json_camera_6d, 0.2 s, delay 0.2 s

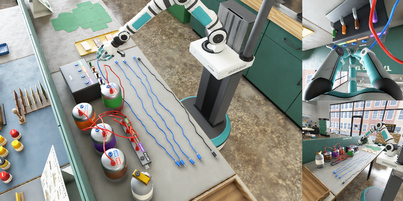R -336 -284 1564, -69 49 53, -57 9 -82, 10, tips 0 -12 147, 6 -3 143, 10 7 147, -8 11 147, -15 -4 147. Base. Camera 1285, 0 -63 -78
{"arm": {"position": [-0.336, -0.284, 1.564], "rotation": [0.444, 0.869, -0.219, -0.570, 0.086, -0.817], "gripper": 0.010, "thumb": [0.000, -0.012, 0.147], "index": [0.006, -0.003, 0.143], "middle": [0.010, 0.007, 0.147], "ring": [-0.008, 0.011, 0.147], "little": [-0.015, -0.004, 0.147]}, "base": [0.000, 0.000, 0.000]}

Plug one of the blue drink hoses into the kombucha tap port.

{"arm": {"position": [-0.360, -0.258, 1.504], "rotation": [0.244, 0.838, -0.488, -0.491, -0.328, -0.807], "gripper": 0.000, "thumb": [0.000, -0.003, 0.142], "index": [0.001, -0.001, 0.140], "middle": [0.000, 0.000, 0.140], "ring": [0.000, 0.000, 0.139], "little": [-0.001, 0.000, 0.140]}, "base": [0.000, 0.000, 0.000]}
